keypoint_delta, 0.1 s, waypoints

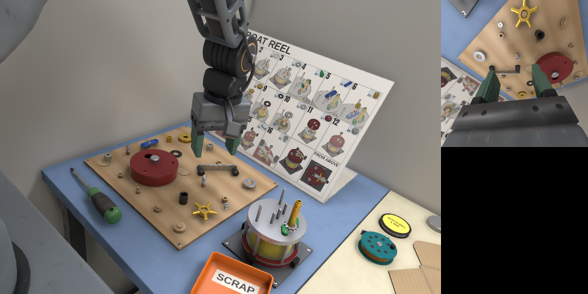R 42 352 572, 0 100 0, -94 0 -34, 61. Base. Camera 455, 8 52 85, 99 -15 0

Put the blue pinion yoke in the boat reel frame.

R461512534496499512505500492 B500500501
